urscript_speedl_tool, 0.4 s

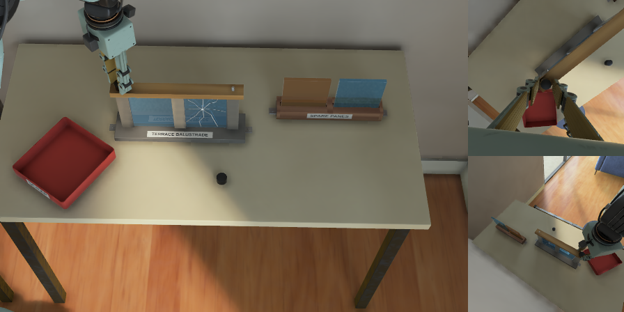R -291 1384 1081, 0 100 0, 66 0 -76, 38. Camera 1614, 1 85 52, 100 -1 0

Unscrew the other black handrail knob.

speedl(in_tool([0.000, 0.001, 0.000, 0.00, 0.00, 1.55]), a=5)
rq_move(199)
